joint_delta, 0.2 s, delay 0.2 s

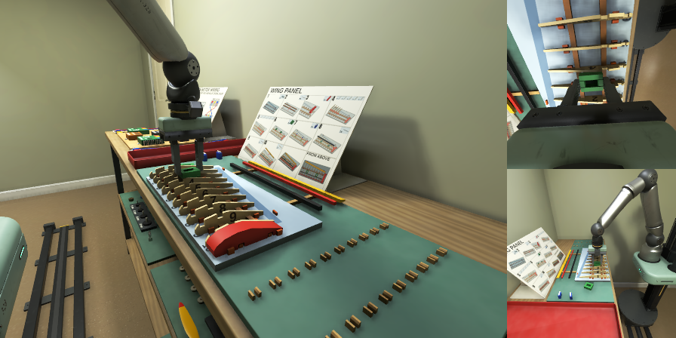R joints -9 20 11 116 -5 45 113, 462 141 71, 0 0 -100, -100 0 0, 43. Torso joints 489. Camera 265 -420 250, 54 78 -30, 82 -57 1

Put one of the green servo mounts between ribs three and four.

R495522495510494469505490
